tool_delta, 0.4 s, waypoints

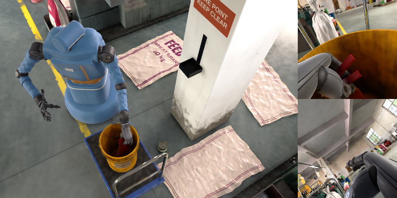R -632 1562 922, 96 -4 -29, -28 -39 -88, 96, tips 17 -13 122, 29 106 123, 6 107 125, -18 107 121. L -153 1794 793, -27 93 -24, -57 4 82, 0, tips 21 -38 123, 24 -49 116, 6 -39 106, -15 -76 121. Camera 2256, 2 83 55, 100 -2 0

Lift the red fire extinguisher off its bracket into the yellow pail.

R501500499500500500500 L517499509500499500500t504476489i499510494m500508490r500500500
